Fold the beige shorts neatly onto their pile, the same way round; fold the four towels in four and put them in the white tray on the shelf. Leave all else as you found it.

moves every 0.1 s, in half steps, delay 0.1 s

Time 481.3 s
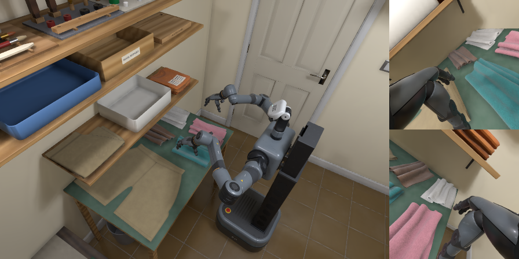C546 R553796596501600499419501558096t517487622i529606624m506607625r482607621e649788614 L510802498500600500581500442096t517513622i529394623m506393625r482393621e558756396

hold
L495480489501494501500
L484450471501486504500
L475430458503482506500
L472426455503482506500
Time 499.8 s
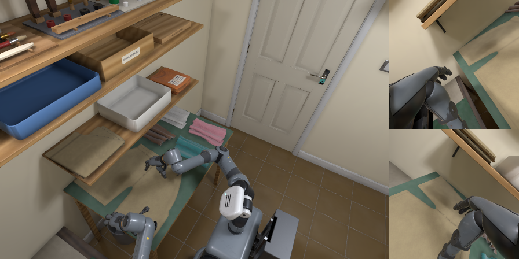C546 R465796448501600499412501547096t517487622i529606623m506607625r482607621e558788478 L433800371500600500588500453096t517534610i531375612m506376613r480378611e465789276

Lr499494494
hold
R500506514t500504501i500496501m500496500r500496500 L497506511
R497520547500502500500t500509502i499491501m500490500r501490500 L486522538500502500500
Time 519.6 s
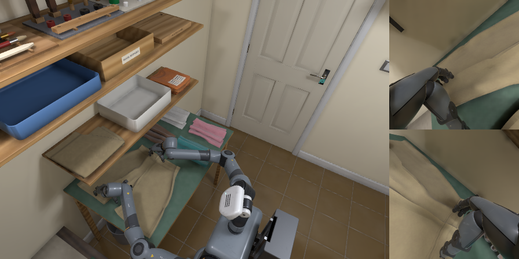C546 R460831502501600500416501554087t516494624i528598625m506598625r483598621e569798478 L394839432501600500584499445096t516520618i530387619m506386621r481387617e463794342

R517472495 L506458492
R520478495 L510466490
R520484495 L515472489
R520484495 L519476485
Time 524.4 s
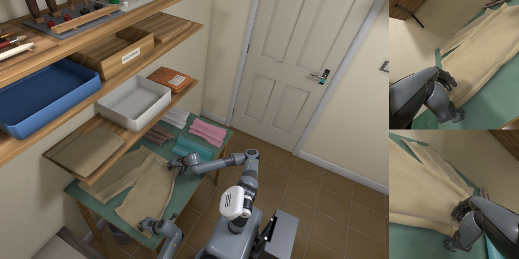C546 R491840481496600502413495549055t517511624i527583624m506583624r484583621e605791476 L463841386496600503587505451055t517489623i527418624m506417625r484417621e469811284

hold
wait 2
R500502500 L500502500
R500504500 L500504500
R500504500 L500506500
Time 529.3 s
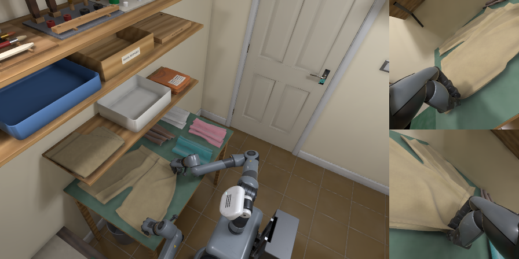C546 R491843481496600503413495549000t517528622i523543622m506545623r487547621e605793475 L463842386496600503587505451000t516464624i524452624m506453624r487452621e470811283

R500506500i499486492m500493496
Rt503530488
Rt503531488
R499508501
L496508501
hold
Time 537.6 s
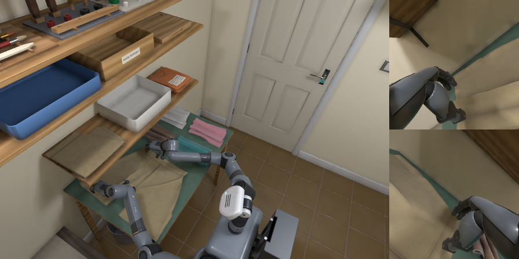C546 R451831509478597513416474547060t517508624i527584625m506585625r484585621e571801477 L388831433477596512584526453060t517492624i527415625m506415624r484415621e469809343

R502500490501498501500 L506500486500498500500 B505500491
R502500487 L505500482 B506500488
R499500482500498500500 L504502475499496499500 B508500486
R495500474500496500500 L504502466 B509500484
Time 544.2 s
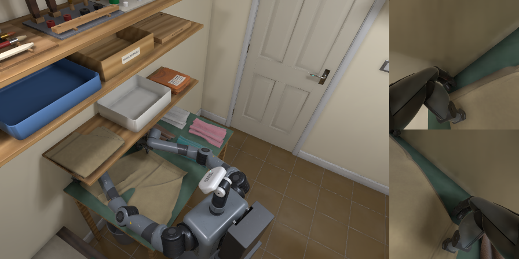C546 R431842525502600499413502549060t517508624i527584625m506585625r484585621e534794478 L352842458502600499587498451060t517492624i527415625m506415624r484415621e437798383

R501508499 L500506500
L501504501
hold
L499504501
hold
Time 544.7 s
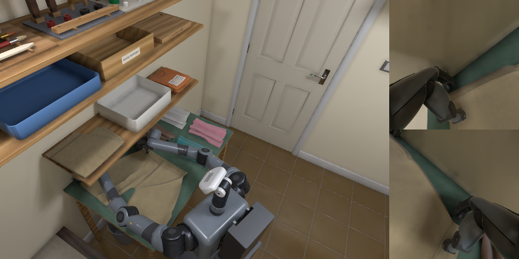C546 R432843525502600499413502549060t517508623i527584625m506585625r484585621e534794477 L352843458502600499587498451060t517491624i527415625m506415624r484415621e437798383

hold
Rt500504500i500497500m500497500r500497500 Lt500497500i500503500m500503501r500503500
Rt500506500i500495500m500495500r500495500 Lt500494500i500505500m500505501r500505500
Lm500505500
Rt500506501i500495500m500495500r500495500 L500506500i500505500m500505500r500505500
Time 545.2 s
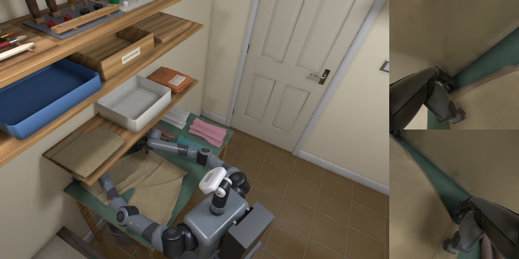C546 R432843525502600499413502549058t516509623i527582625m506585625r484583621e534794477 L352843458502600499587498451057t517490624i527417625m506416625r484417621e437798384

R499506501i500495500m500495500r500495500 Lt500496500i500505500m500506500r500505500
Rt501505500i500495500m500495500r500495500 Li500505500m500505500r500505500
Ri500495500m500495500r500495500 Lt500496500i500505500m500505500r500505500
R497508500i500495500m500495500r500495500 L499506499t500496500i500505500m500506500r500505500
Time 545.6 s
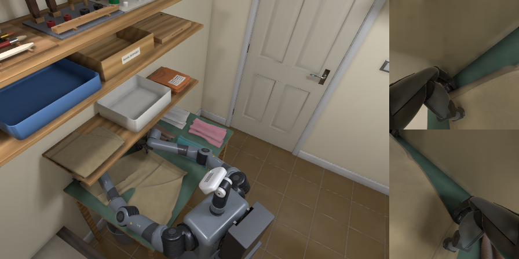C546 R432842525502600499413502549050t516511624i526576625m506579625r485577621e534794477 L352843458502600499587498451048t516486624i526423625m506421625r485423621e437798384

R497506500500500500500t500506500i500495500m500495500r500495500 Lt500495500i499505500r500505500
Ri500495500m500495500r500495500 Lt500495500i499505500m500506500r500505500
R499508501t501506500i500495500m500495500r500495500 L497508500t500495500i499505500m500506500r500505500
R499508501t501506500i500495500m500495500r500495500 Lt500494500i499506500m500506500r500505500
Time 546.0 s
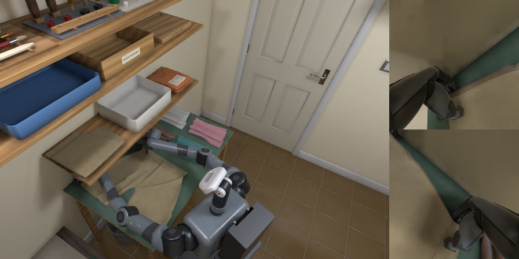C546 R432842525502600498413503549043t516513624i526571625m506573625r485571621e534794477 L352843458502600499587498451040t516484624i526429625m506426625r485429621e437798383

Ri499495500m500495500r500495500 Li499506500m500506500r500505500
Rt501507500i499494500m500495500r500495500 L499510501t500493500i499506500m500506500r500505500
R497510500i499494500m500495500r500495500 Lt500492500i499506500m500506500r500505500
Rt500508500i499494500m500495500r500495500 Lt501496499i499506499m500506499r500506500
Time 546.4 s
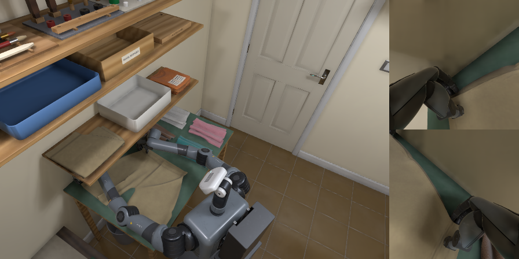C546 R432842525502600498413503549036t516514624i525566625m506567625r486565621e534794477 L352843457502600499587498451032t516482624i525436625m506433625r486435621e437798384

Rt501503500i499493500m500495500r500495500 Li499506499m500506499r500506500
Ri499493499m500495500r500495500 Li499506500m500506500r501506500
Ri499492499m500495500r500495500 Lr501506500
R499510501i499491499m500495500r500495500 Li500505500m500505500r501506500
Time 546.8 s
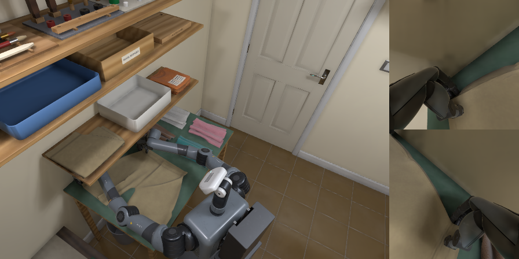C546 R431842525502600499413502549029t516515624i525560626m506561625r486559621e534794477 L352843457502600499587498451024t516482624i524443625m506440624r486442621e437798384

R500510503m500494500r500494500 L499508501i499506500m500506500r501506500
Ri499494500m500494500r501494500 Lt500498500i499507499m500506500r501506499
Ri499494499m500494500r501494500 L499510501m500505500r500505499
Rm500494500r500495500 Li500506498m500506499
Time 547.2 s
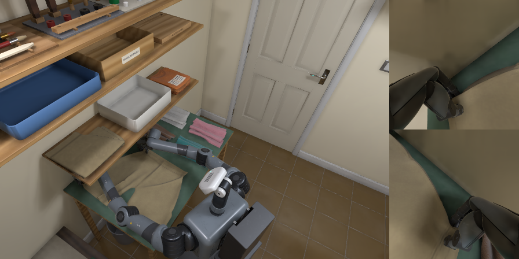C546 R431842525502600499413503549022t516515624i524552625m506554625r487553621e534794477 L352843458502600499587498451017t517480623i524447626m506446625r487449621e437798384

R499508501t501512499m500498499 Lt501489499i500505498m500502499
Rt502526495i499490496m500495497 L500510500t502476495i499511496m500505497
Rt503538490i499484492m500492495 Lt504464489i499516492m500508495
R499510501t504537487i499482491m500490495 Lt504464487i499517492m500509496
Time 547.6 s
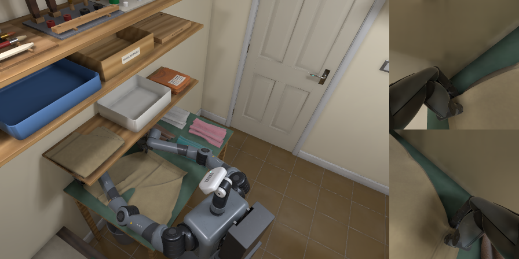C546 R432842525502600498413503549010t517522623i523547624m506549624r487548621e534794477 L353843458502600499587498451008t516477623i523454623m506451624r487452621e437798384

Rm500491496
Rt503531488m500491496 Lt505467487m500509496
Rt503532488 Lt505466487
R497510500 L496510498
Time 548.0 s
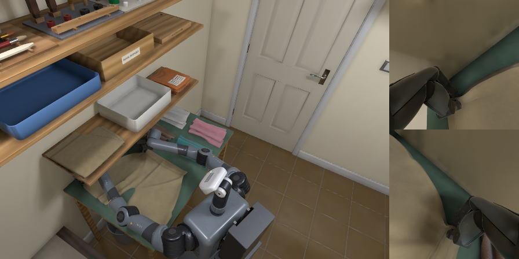C546 R432842525502600499413502549000t517529623i523545623m506547624r487548621e534794477 L353843458502600499587498451000t516471623i523456623m506454623r487452621e437798384

Rt504533487
Lt505466486
hold
Rm500490495
R497510503
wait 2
R499510501
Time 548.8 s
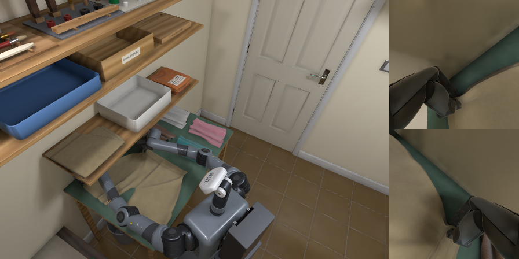C546 R432842525502600499413502549000t517530623i523545623m506547624r487548621e534794477 L353843458502600499587498450000t516471623i523455623m506454623r487452621e437798384

hold
hold
R500498500503500506500 L502494496504500507500
R504486499507500513500 L507476490508498514500
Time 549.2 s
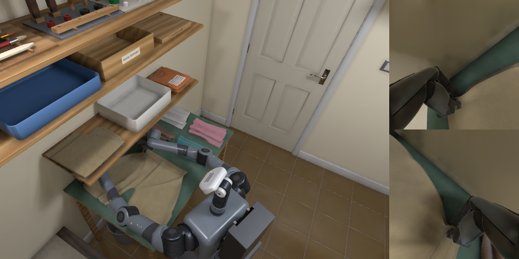C546 R432842525502600499413502549000t517530623i523545623m506547624r487548621e534794477 L353843458501600499587499450000t516470623i523455623m506454623r487452621e437798384

R507476496509500516500 L513462488509498519500
R510472493509500516500 L517456486511500520500
R514474495508500514500 L519460488512500519500
R513478496507500513500 L519466488511500517500
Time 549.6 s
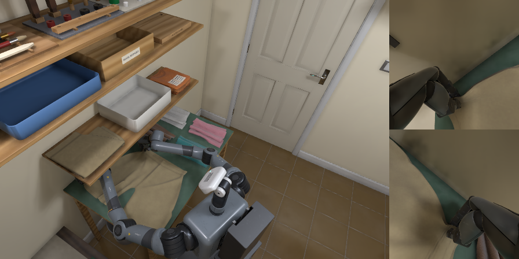C546 R433838524491599505414489549000t517530623i523546623m506548625r487548621e543798482 L355835455488599507586514452000t516470623i523455623m506454623r487452621e436808372

R510480496507500513500 L517470489511500517500t505467486
R510482493507500513500 L519470488511500517500
R512484492507500513500 L519470488512500519500
R512484492507500513500 L520472487511500520500
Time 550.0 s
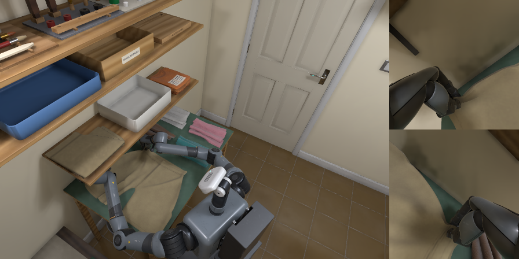C546 R435833523481598510415479548000t517530623i523546623m506548625r487548621e551801484 L359828453474596515583529453000t516469623i523455623m506454623r487452621e436815362

R511486495508500514500 L520474487509500519500
R512486492509500513500 L520474487511500517500
R513484491508498512500 L520474487511500517500
R513482491507498513500 L522474485511500517500
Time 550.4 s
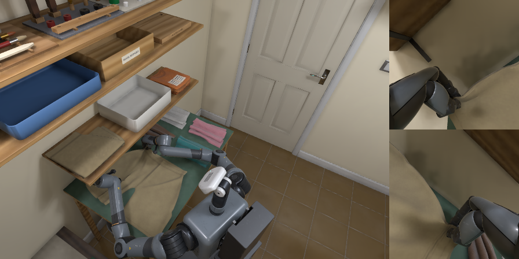C546 R437830521472595516418467547000t517530623i523546623m506548625r487548621e558805485 L363822451461590522578544456000t515469623i523455623m506454624r487452621e438820355

R514484492507500513500 L525474482509500519500
R515484489507500513500e528512501 L526474481509500519500
R516482488505500511500 L529472481509500516500
R517480489507500510500 L530472480509500513500
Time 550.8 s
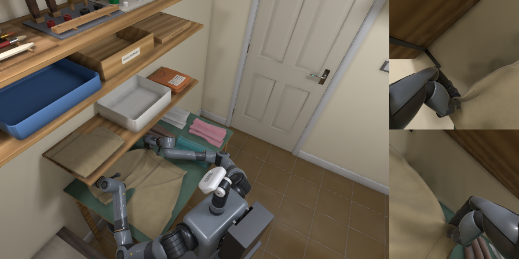C546 R440826519463591521421458545000t517530623i523546623m506548625r487548621e564808485 L367816448450582528571558460000t515469623i523454623m506454624r487452621e441825348

R519478488507500510500 L535472476507500513500e510512466
R520478484507500510500 L539472472507500513500e510510464
R522478482504500510500 L543470470507500513500
R523478481504500510500 L545470472508500512500
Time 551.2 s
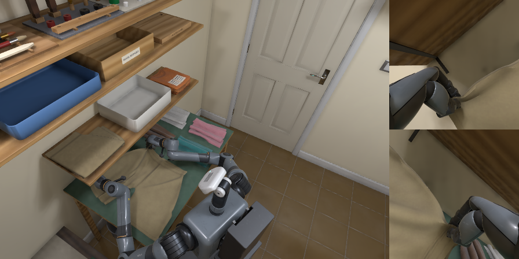C546 R443821516456586525425450543000t517530623i523546623m506548625r487548621e570811484 L375809442442575533565566463000t515469623i523454623m506454624r487452621e444828341

R525478482507500510500 L546470470507500513500
R526478484505500509500 L546472470507500513500
R516486488503498506500 L529482481
L510494493
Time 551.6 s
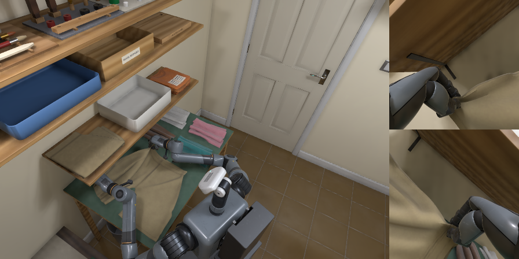C546 R448816513450582528429443541000t517530623i523546623m506548625r487548621e576813483 L385803436435567536559574467000t515469623i523454623m506454624r487452621e448831334

R500502503500500500500
R500500503 L499502501
hold
R501498499
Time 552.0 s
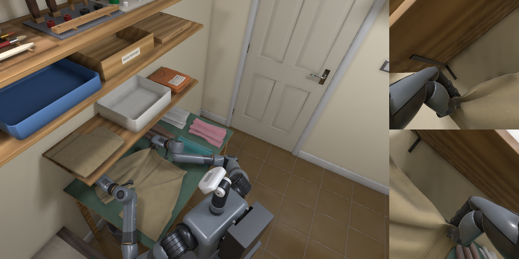C546 R448816513450582528429443541000t517530623i523546623m506548625r487548621e577814483 L385803436436567536559574467000t515469623i523454623m506454624r487452621e448832334

hold
hold
hold
hold
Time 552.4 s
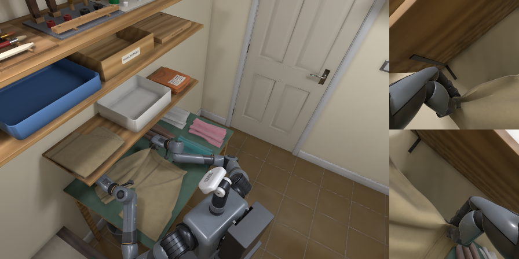C546 R448817513450582528429443541000t517530623i523546623m506548625r487548621e577814483 L385803436436567536559574467000t515469623i523454623m506454624r487452621e448832334

hold
hold
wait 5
R499500501 L499500501 B499500499
R497500503 L497500506 B498500499
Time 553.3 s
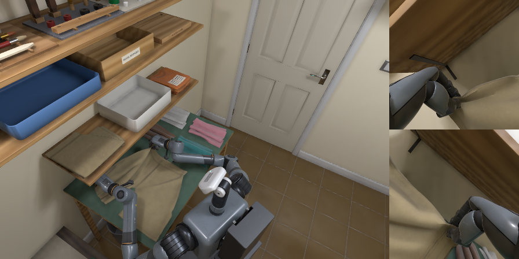C546 R449817513450582528429443541000t517530623i523546623m506548625r487548621e577814483 L385803436436567536559574467000t515469623i523454623m506454624r487452621e448832334

R496498504 L496498504 B497500500
R493498507 L494498505 B495500500
R491500508 L493498507 B494500500
R491500511 L491498511 B493500500
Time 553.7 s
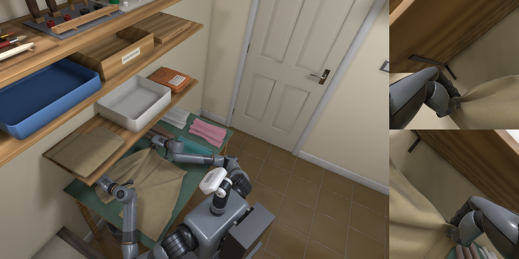C546 R448816513450582528429443541000t517530623i523546623m506548625r487548621e577813482 L385803437436567536559574467000t515469623i523454623m506454624r487452621e449831334

R490498512 L490498512 B492500500
R488500514 L488500514 B490500500
R487498515 L487500515 B489500500
R485498516 L485498516501500501500e490492512 B488500500
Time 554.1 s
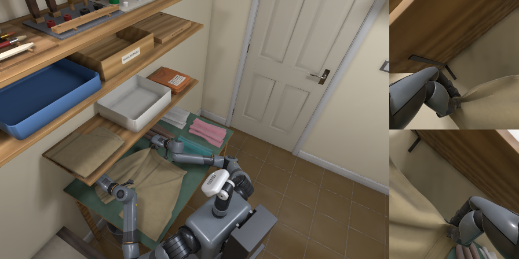C546 R448817513450582528429443541000t517530623i523546623m506548625r487548621e577813480 L385803437436568536559574467000t515469623i523454623m506454624r487452621e450831334

R484498518 L484500518 B487500500
R482500519 L482500519 B487500500
R482498522 L481498521 B486500500
R481498523 L479498522 B485500500
